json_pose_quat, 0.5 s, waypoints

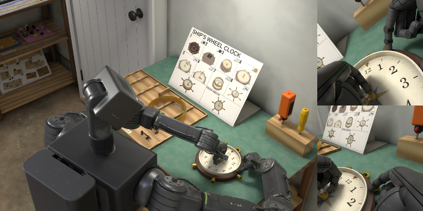R 571 -195 833, -13 66 -74, 98 21 1, 41, tips 16 2 104, 15 75 106, 5 37 61, -8 34 54, -18 33 49. L 550 -109 819, 0 -1 -100, -100 -5 0, 5, tips 14 -27 90, 15 -53 92, 6 -37 63, -8 -34 55, -18 -33 50. Base. Camera -530 -652 2054, 61 48 -63, 61 -79 -1
{"right": {"position": [0.571, -0.195, 0.833], "rotation": [0.276, -0.587, -0.726, -0.231], "gripper": 0.041, "thumb": [0.016, 0.002, 0.104], "index": [0.015, 0.075, 0.106], "middle": [0.005, 0.037, 0.061], "ring": [-0.008, 0.034, 0.054], "little": [-0.018, 0.033, 0.049]}, "left": {"position": [0.550, -0.109, 0.819], "rotation": [0.002, 0.723, -0.691, 0.005], "gripper": 0.005, "thumb": [0.014, -0.027, 0.090], "index": [0.015, -0.053, 0.092], "middle": [0.006, -0.037, 0.063], "ring": [-0.008, -0.034, 0.055], "little": [-0.018, -0.033, 0.050]}, "base": [0.000, 0.000, 0.000]}

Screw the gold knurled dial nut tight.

{"right": {"position": [0.570, -0.193, 0.826], "rotation": [0.276, -0.588, -0.725, -0.226], "gripper": 0.038, "thumb": [0.012, 0.004, 0.105], "index": [0.012, 0.075, 0.106], "ring": [-0.008, 0.034, 0.055], "little": [-0.017, 0.033, 0.049]}, "left": {"position": [0.552, -0.110, 0.817], "rotation": [0.003, 0.369, -0.929, -0.005], "gripper": 0.000, "thumb": [0.015, -0.035, 0.087], "index": [0.016, -0.044, 0.088], "middle": [0.006, -0.037, 0.058], "ring": [-0.008, -0.034, 0.052], "little": [-0.017, -0.033, 0.046]}}
